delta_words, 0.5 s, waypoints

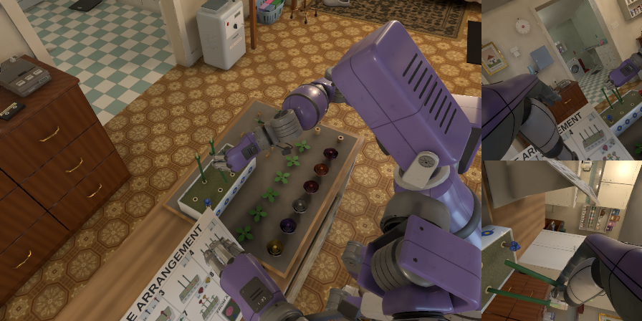R -116 696 550, -81 48 34, -43 -9 -90, 0, tips 16 38 124, 16 54 126, 7 44 69, -10 41 61. L -35 556 191, -23 88 42, 60 47 -65, 96, tips 15 12 123, 21 -106 124, 4 -106 125, -13 -107 122. Base. Camera 909, -5 78 62, 100 7 0

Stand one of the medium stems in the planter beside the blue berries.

R left 71 down 23 near 37 tipaway 8 ccw 2 tipleft 16 open 1t501505499i501496499m500500500r500500500 L right 0 tipaway 0
